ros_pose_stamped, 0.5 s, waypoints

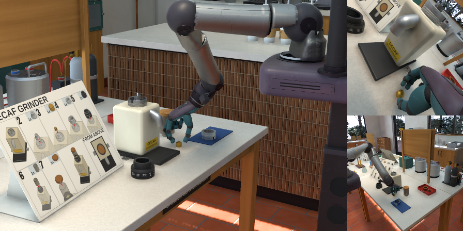R 464 -36 29, -1 -1 -100, 94 35 -1, 29, tips 15 26 124, 24 69 125, 6 69 125, -10 40 66, -21 39 60. Base. Camera -216 1616 675, 37 -88 -30, -92 -39 1
pose: {position: {x: 0.4638, y: -0.0356, z: 0.0289}, orientation: {x: -0.571, y: -0.821, z: 0.004, w: 0.001}}
gripper: {position: 0.0286}
thumb: {thumb_x: 0.0152, thumb_y: 0.0256, thumb_z: 0.1241}
index: {index_x: 0.0238, index_y: 0.0693, index_z: 0.1251}
middle: {middle_x: 0.0064, middle_y: 0.0691, middle_z: 0.1250}
ring: {ring_x: -0.0100, ring_y: 0.0402, ring_z: 0.0659}
little: {little_x: -0.0211, little_y: 0.0393, little_z: 0.0596}
base: {forward: 0.0000, left: 0.0000, turn_left: 0.000}

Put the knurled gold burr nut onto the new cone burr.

pose: {position: {x: 0.4643, y: -0.0357, z: 0.0165}, orientation: {x: -0.567, y: -0.824, z: 0.005, w: 0.001}}
gripper: {position: 0.0236}
thumb: {thumb_x: 0.0147, thumb_y: 0.0254, thumb_z: 0.1240}
index: {index_x: 0.0233, index_y: 0.0651, index_z: 0.1254}
middle: {middle_x: 0.0064, middle_y: 0.0632, middle_z: 0.1258}
ring: {ring_x: -0.0099, ring_y: 0.0403, ring_z: 0.0663}
little: {little_x: -0.0213, little_y: 0.0391, little_z: 0.0601}
base: {forward: -0.0001, left: 0.0000, turn_left: 0.000}
